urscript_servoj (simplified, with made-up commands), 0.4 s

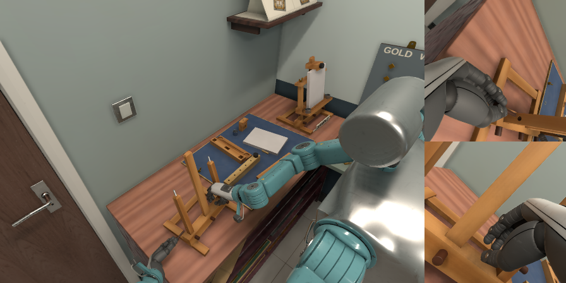R joints 63 -4 -86 87 -4 -84 83, 512 125 885, 37 5 -93, 92 12 38, 8, tips 15 35 125, 24 58 125, 6 58 125. L joints 16 49 -7 74 113 -65 50, 498 342 884, 12 -99 0, -64 -8 77, 1, tips 15 -41 123, 22 -53 124, 6 -62 125. Torso joints 297. Base. Camera 59 535 1696, 56 -53 -64, -71 -70 -6
right: servoj([1.0948, -0.0706, -1.5051, 1.5104, -0.0642, -1.4640, 1.4437])
right: rq_move(233)
right: set_thumb([0.015, 0.035, 0.125])
right: set_index([0.024, 0.058, 0.125])
right: set_middle([0.006, 0.058, 0.125])
left: servoj([0.2878, 0.8637, -0.1161, 1.2990, 1.9696, -1.1298, 0.8679])
left: rq_move(251)
left: set_thumb([0.015, -0.041, 0.123])
left: set_index([0.022, -0.053, 0.124])
left: set_middle([0.006, -0.062, 0.125])
set_torso([0.297])
set_base([0.000, 0.000, 0.0000])

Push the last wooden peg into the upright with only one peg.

right: servoj([1.0658, -0.0806, -1.5196, 1.4307, -0.0890, -1.3968, 1.4597])
right: set_index([0.024, 0.059, 0.125])
right: set_middle([0.006, 0.059, 0.125])
left: servoj([0.2919, 0.8626, -0.1179, 1.2943, 1.9685, -1.1314, 0.8673])
left: rq_move(255)
left: set_thumb([0.015, -0.053, 0.119])
left: set_index([0.022, -0.052, 0.123])
left: set_middle([0.006, -0.050, 0.119])
